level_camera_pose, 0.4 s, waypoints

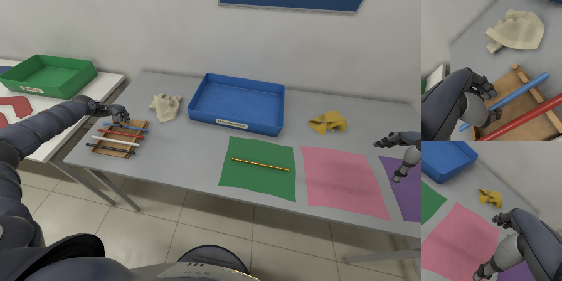R 505 417 254, 0 100 0, 22 0 98, 96, tips 15 -12 123, 21 106 124, 4 106 125, -13 107 122, -28 104 102. L -419 601 572, 0 100 -1, -22 -1 -98, 23, tips 15 -28 124, 21 -65 126, 4 -66 125, -12 -66 121, -28 -68 109. Base. Head 10 52. Camera 649, 0 79 61, 100 0 0
R626604314500600500522500598096t500500500i500500500m500500500r500500500l500500500 L395650393500600499478499402023t500500500i500500500m500500500r500500500l500500500 B500500500 E500500

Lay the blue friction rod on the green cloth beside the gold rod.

L395655393500600500478499402023
